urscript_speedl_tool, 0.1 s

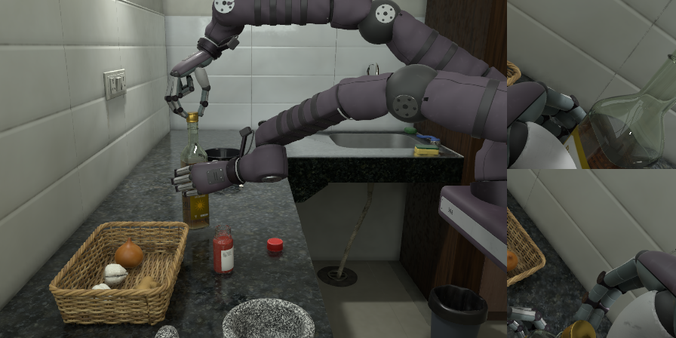R -156 158 1074, 0 100 1, -93 0 -37, 24, tips 15 19 139, 24 58 141, 7 59 141, -9 37 58, -23 36 52. L -154 325 1079, -43 36 83, 89 0 46, 55, tips 16 -8 140, 21 -77 140, 4 -78 141, -12 -78 136, -28 -74 121. Camera 467, 0 27 96, 100 0 0

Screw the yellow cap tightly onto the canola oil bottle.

speedl(in_tool([0.001, -0.001, 0.005, 0.01, -0.01, -0.51]), a=5) # right
rq_move(236) # right
set_thumb([0.000, 0.000, 0.000]) # right
set_index([0.000, 0.000, 0.000]) # right
set_middle([0.000, 0.000, 0.000]) # right
set_ring([0.000, 0.000, 0.000]) # right
set_little([0.000, 0.000, 0.000]) # right
speedl(in_tool([0.000, 0.000, 0.000, 0.00, 0.00, 0.00]), a=5) # left
rq_move(165) # left
set_thumb([-0.018, 0.005, 0.000]) # left
set_index([0.000, 0.000, 0.000]) # left
set_middle([0.000, 0.000, 0.000]) # left
set_ring([0.000, 0.000, 0.000]) # left
set_little([0.000, 0.000, 0.000]) # left
